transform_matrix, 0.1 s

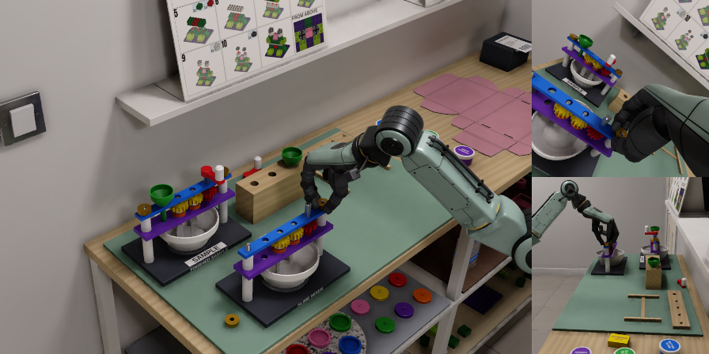R 549 100 164, 7 -1 -100, 95 -29 7, 12, tips 18 41 147, 30 65 148, 9 79 150, -13 50 70. Base. Camera 116 1134 1000, 39 -72 -57, -87 -49 3
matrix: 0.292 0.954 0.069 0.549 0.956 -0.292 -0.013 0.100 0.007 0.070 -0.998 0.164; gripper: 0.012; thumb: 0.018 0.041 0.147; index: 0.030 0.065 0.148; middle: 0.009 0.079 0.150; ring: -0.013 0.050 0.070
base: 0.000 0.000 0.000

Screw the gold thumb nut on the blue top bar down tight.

matrix: 0.622 0.781 0.057 0.548 0.783 -0.621 -0.046 0.094 -0.001 0.074 -0.997 0.165; gripper: 0.000; thumb: 0.024 0.067 0.137; index: 0.028 0.057 0.145; middle: 0.007 0.058 0.141; ring: -0.013 0.050 0.068
